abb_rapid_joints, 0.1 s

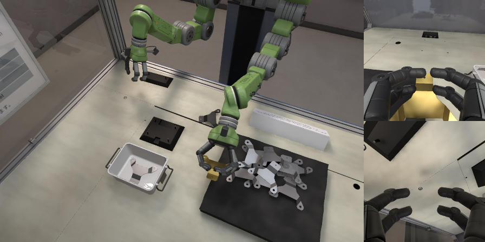R joints 11 17 81 37 118 149 53, 616 -311 94, 36 -9 -93, 57 81 14, 46, tips 18 -31 130, 18 30 130, -18 30 130, -18 -30 130. L joints -5 53 29 32 152 59 -93, 907 170 131, 90 9 -43, 10 -99 0, 6, tips 18 16 126, 18 -5 124, -18 -22 130, -18 22 130. Torso joints 503. Camera 1228 249 824, -53 -29 -80, -45 89 -3
T_ROB_R: MoveAbsJ [11.4,16.8,81.4,37.2,117.6,149.1,53.3], vmax, fine, tool0;
T_ROB_R: g_MoveTo 45.5;
T_ROB_R: Set_thumb [18.4,-31.1,130.3];
T_ROB_R: Set_index [18.4,30.4,130.4];
T_ROB_R: Set_middle [-18.4,30.4,130.4];
T_ROB_R: Set_ring [-18.4,-30.4,130.4];
T_ROB_L: MoveAbsJ [-4.8,53.1,28.7,32.2,151.9,58.6,-93.1], vmax, fine, tool0;
T_ROB_L: g_MoveTo 5.5;
T_ROB_L: Set_thumb [18.4,16.3,126.4];
T_ROB_L: Set_index [18.4,-5.2,124.3];
T_ROB_L: Set_middle [-18.4,-21.6,130.2];
T_ROB_L: Set_ring [-18.4,22.4,130.1];
Set_torso [503.1];

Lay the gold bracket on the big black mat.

T_ROB_R: g_MoveTo 46.0;
T_ROB_R: Set_thumb [18.4,-31.2,131.0];
T_ROB_R: Set_index [18.4,30.7,130.5];
T_ROB_R: Set_middle [-18.4,30.7,130.5];
T_ROB_R: Set_ring [-18.4,-30.7,130.5];
T_ROB_L: MoveAbsJ [-0.4,61.1,21.6,26.8,156.3,53.4,-94.0], vmax, fine, tool0;
T_ROB_L: g_MoveTo 5.8;
T_ROB_L: Set_thumb [18.4,16.4,126.4];
T_ROB_L: Set_index [18.4,-5.0,123.5];
T_ROB_L: Set_middle [-18.4,-4.7,122.2];
T_ROB_L: Set_ring [-18.4,5.4,122.1];
